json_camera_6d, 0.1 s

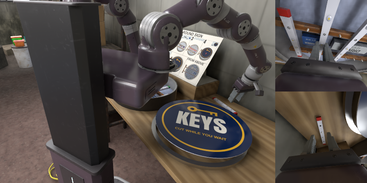R 512 39 925, -12 71 70, -95 12 -28, 40. L 65 -4 1043, 25 77 58, -50 -41 76, 17. Base. Camera 530, 2 -89 -46
{"right": {"position": [0.512, 0.039, 0.925], "rotation": [0.283, 0.696, -0.660, -0.952, 0.120, -0.282], "gripper": 0.040}, "left": {"position": [0.065, -0.004, 1.043], "rotation": [-0.826, 0.487, -0.282, -0.502, -0.411, 0.761], "gripper": 0.017}, "base": [0.000, 0.000, 0.000]}

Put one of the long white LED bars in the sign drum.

{"right": {"position": [0.512, 0.039, 0.925], "rotation": [0.282, 0.696, -0.660, -0.952, 0.119, -0.282], "gripper": 0.040}, "left": {"position": [0.063, 0.005, 1.048], "rotation": [-0.826, 0.487, -0.284, -0.504, -0.412, 0.759], "gripper": 0.000}, "base": [0.000, 0.000, 0.000]}
